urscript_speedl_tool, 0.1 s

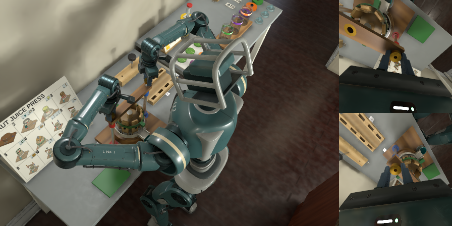R 18 1084 915, 0 100 1, 42 1 -91, 29. L -128 1103 727, 0 100 1, -34 0 -94, 29. Base. Camera 1395, 9 82 56, 99 -11 0

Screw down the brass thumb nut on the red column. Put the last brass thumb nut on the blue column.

speedl(in_tool([-0.004, -0.004, 0.001, 0.00, 0.00, 0.00]), a=5) # right
rq_move(213) # right
speedl(in_tool([0.000, 0.000, 0.000, 0.02, -0.04, 1.02]), a=5) # left
rq_move(212) # left
set_base([0.000, 0.000, 0.00])
